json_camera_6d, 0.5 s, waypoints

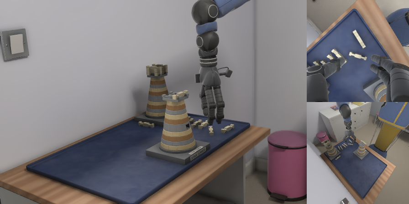R 203 44 1431, 7 96 27, 18 25 -95, 73, tips 0 -49 176, 15 47 178, -15 47 178. Base. Camera 515, -7 -96 -27
{"arm": {"position": [0.203, 0.044, 1.431], "rotation": [0.981, -0.117, 0.152, 0.178, 0.254, -0.951], "gripper": 0.073, "thumb": [0.000, -0.049, 0.176], "index": [0.015, 0.047, 0.178], "middle": [-0.015, 0.047, 0.178]}, "base": [0.000, 0.000, 0.000]}

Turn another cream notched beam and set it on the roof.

{"arm": {"position": [0.216, 0.080, 1.443], "rotation": [0.992, -0.088, 0.089, 0.109, 0.265, -0.958], "gripper": 0.074, "thumb": [0.000, -0.049, 0.177], "index": [0.015, 0.048, 0.178], "middle": [-0.015, 0.048, 0.178]}, "base": [0.000, 0.000, 0.000]}
